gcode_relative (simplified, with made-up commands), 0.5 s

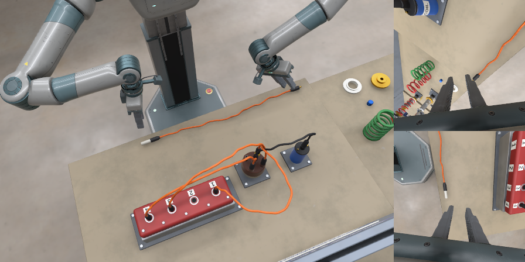R 451 -259 275, 12 -13 -98, 96 -23 15, 31. L 477 357 191, 18 51 -84, -72 -51 -47, 31. Base. Camera 1050 -188 1260, -43 10 -90, 35 93 -7

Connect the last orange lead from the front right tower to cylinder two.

T1 G91 G1 X-26.4 Y17.0 Z-125.0 A-16.6 B7.7 C5.4 S31.2
T2 G91 G1 X-38.0 Y63.6 Z-75.0 A5.7 B21.1 C-17.1 S31.2
